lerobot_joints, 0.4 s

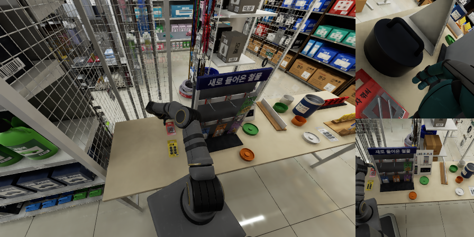R joints 23 66 41 67 107 -86 -45, 559 -104 80, 1 0 -100, -27 -96 0, 69, tips 13 -2 105, 18 80 105, 3 80 106. Torso joints 572. Base. Camera 11 121 765, 61 -32 -73, -46 -89 0
{"j1.pos": 22.8, "j2.pos": 66.4, "j3.pos": 41.0, "j4.pos": 66.8, "j5.pos": 107.3, "j6.pos": -85.7, "j7.pos": -44.8, "grip.pos": 86, "thumb_x.pos": 12.9, "thumb_y.pos": -1.9, "thumb_z.pos": 104.6, "index_x.pos": 18.1, "index_y.pos": 80.2, "index_z.pos": 105.4, "middle_x.pos": 3.2, "middle_y.pos": 80.2, "middle_z.pos": 105.6, "t1.pos": 572.3, "forward.pos": 0.0, "left.pos": 0.0, "turn_left.pos": 0.0}

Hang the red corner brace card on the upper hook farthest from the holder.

{"j1.pos": 22.3, "j2.pos": 68.8, "j3.pos": 40.2, "j4.pos": 64.7, "j5.pos": 107.0, "j6.pos": -85.1, "j7.pos": -45.3, "grip.pos": 86, "thumb_x.pos": 12.9, "thumb_y.pos": -1.8, "thumb_z.pos": 104.6, "index_x.pos": 18.0, "index_y.pos": 80.4, "index_z.pos": 105.4, "middle_x.pos": 3.3, "middle_y.pos": 80.3, "middle_z.pos": 105.6, "t1.pos": 572.4, "forward.pos": 0.1, "left.pos": 0.1, "turn_left.pos": 0.0}
